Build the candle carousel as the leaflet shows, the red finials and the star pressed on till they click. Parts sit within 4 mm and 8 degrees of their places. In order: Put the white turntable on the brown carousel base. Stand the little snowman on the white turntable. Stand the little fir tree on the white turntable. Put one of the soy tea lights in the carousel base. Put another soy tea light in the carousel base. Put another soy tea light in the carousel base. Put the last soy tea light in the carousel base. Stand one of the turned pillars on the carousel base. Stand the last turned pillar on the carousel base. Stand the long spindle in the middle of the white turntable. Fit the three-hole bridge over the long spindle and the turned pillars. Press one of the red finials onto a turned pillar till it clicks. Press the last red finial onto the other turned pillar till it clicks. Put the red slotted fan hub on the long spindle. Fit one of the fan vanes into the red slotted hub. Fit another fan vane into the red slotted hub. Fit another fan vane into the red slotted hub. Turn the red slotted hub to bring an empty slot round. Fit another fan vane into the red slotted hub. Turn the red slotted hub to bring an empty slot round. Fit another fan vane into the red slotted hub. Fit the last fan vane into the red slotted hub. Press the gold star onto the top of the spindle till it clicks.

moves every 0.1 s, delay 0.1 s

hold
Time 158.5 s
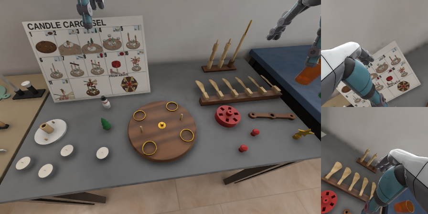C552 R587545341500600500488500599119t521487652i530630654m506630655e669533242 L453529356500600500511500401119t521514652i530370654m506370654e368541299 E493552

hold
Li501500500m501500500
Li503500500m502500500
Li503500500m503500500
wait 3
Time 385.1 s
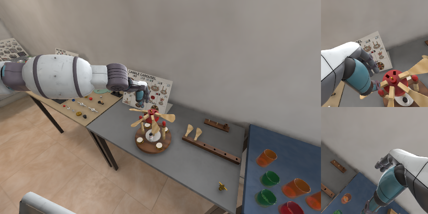C543 R636556326500600500531500595119t521486652i530630654m506630655e653495188 L474615390509600502473504404020t521462653i533422654m509422654e355542323 E518542

B499505487
B498510473
B497515459
B496519447
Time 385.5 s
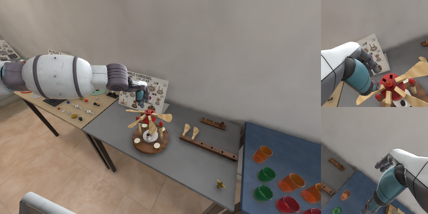C543 R636556325500600500531500595119t521487652i530630654m506630655e653495190 L474615390509600502473504404020t521462653i533422654m509422654e354542320 E518542

B496522438
B496525430
L500500500 B496527425
B496528423
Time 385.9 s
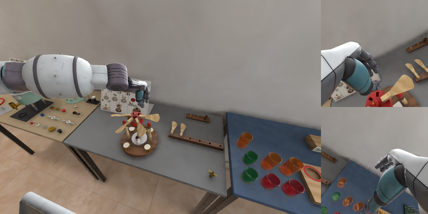C543 R636556326500600500531500595119t521486652i530630654m506630655e655495192 L474615390509600502473504404020t521462653i533422654m509422654e354542319 E518542

B496527425
B496525429
B496523435
B496520444
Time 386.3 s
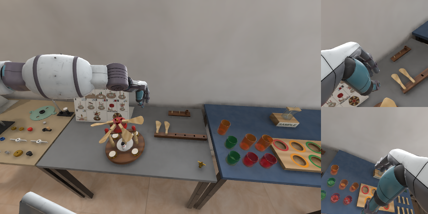C543 R636556326500600500531500595119t521486652i530630654m506630655e655495191 L475615390509600502473504404020t521462653i533422654m509422654e355542319 E518542

B497515456
B498510469
B499506483
hold
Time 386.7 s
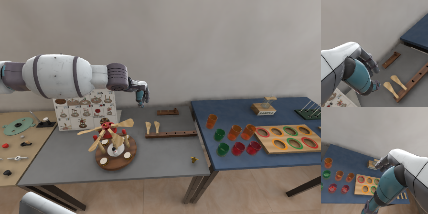C543 R636556326500600500531500595119t521486652i530630654m506630655e654495189 L475615390509600502473504404020t521462653i533422654m509422654e355542322 E518542

hold
hold
hold
hold
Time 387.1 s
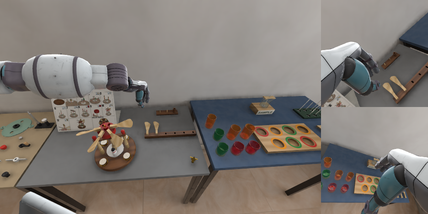C543 R636556326500600500531500595119t521486652i530630654m506630655e652495188 L474615390509600502473504404020t521462653i533422654m509422654e355542323 E518542

hold
hold
hold
L501498500500502500500
L503498501500505500500t501502500i500498500m500498500
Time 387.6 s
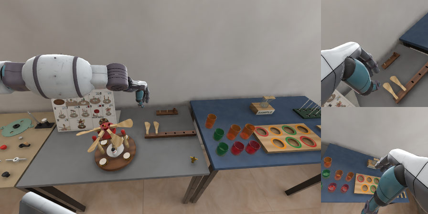C543 R636556326500600500531500595119t521486652i530630654m506630655e653495188 L474615390509600502473504404020t521462653i533422654m509422654e355542323 E518542

L505504502500510500500
L506513502500514500500
L507522502499517499500
L508526503499518499500
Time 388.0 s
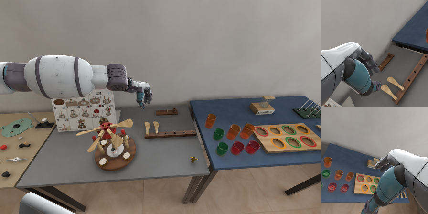C543 R636556326500600500531500595119t521486652i530630654m506630655e652495188 L476617390509600501461504408023t521464653i533421654m509420654e355542323 E518542

L509528502500518499500
L509529502500518499500e509503509
L509530502499519499500
L509529503499519499500
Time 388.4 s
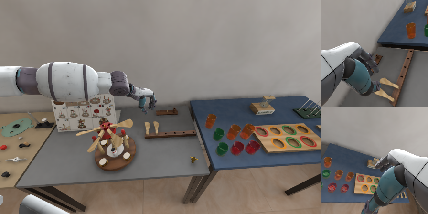C543 R636556326500600500531500595119t521486652i530630654m506630655e653495188 L480630391509600497435504424023t522464653i533420654m509420654e358544325 E518542

L508530502499518500500
L508529503500518500500
L509529502500518499500
L509530502499518499500
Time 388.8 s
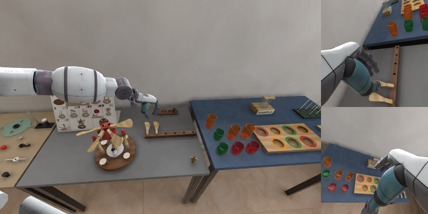C543 R636556326500600500531500595119t521486652i530630654m506630655e652495188 L483641392508599494419503441023t522464653i533420654m509420654e364546331 E518542

L509529502499518500500
L509529502500519500500
L509530502500519500500e519522513
L508531502499518500500e521524513
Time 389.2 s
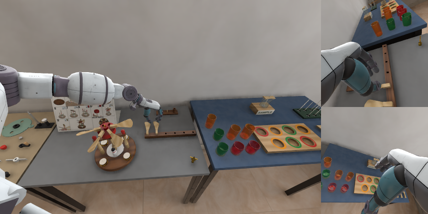C543 R636556326500600500531500595119t521486652i530630654m506630655e652495188 L488655393506599491405503468023t522464653i533420654m509420654e371553337 E518542

L509530502500517500500e521525511
L508529502500515500500e520525509
L505525501500510500500e516520506
L502519500500505500500e510513504
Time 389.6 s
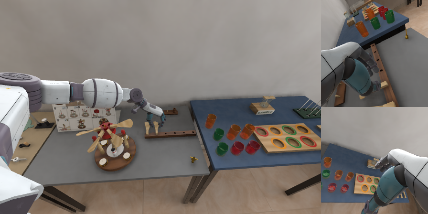C543 R636556326500600500531500595119t521486652i530630654m506630655e652495188 L491667393504599489400503491023t522464653i533420654m509420654e380563342 E518542

L501509501
L500504500500501500500
hold
hold
